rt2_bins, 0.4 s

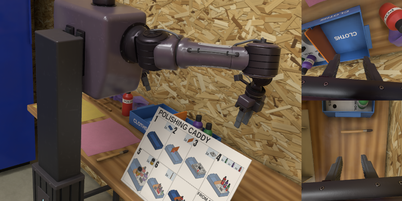R 472 -311 222, 0 21 -98, 100 0 0, 40. L 461 202 195, 31 -17 -93, 46 89 -1, 50. Base. Camera -707 -1033 846, 64 66 -39, 74 -67 8

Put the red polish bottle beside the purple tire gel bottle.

0 128 128 128 128 128 128 163 116 185 132 131 133 145 139 128 128 128
